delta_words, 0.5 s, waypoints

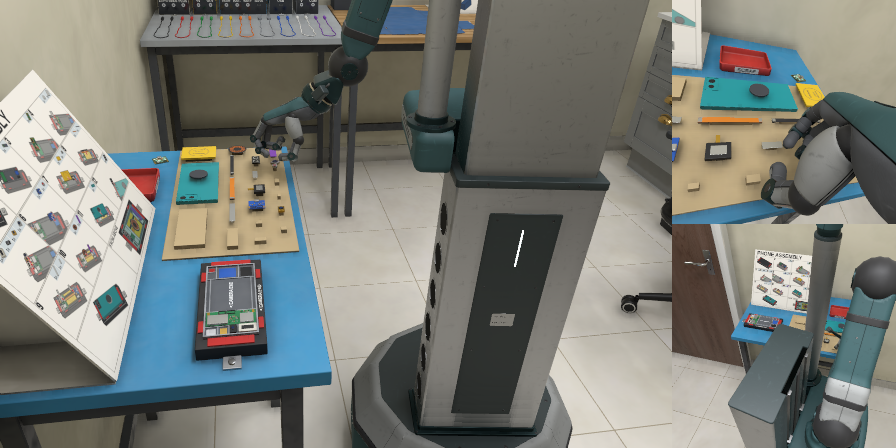R -112 499 1042, -17 92 -37, -91 0 42, 11, tips 17 29 107, 18 65 107, 6 43 74. Base. Camera 542, 1 53 85, 100 -3 0

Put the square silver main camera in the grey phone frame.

R near 1 tipaway 0 open 1t500500500i500499500m500500500 B566499474
